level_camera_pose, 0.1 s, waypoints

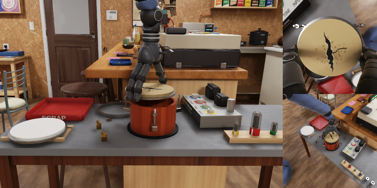R 32 224 846, 0 100 1, -57 0 -82, 152, tips 0 -103 170, 15 103 171, -15 103 171. Base. Camera 369, 0 27 96, 100 -1 0
R508556462500600501443500418152t500500500i500500500m500500500 B500500500

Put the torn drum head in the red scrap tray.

R497554466500600500443500418152t500518508i500485507m500485507 B500500499
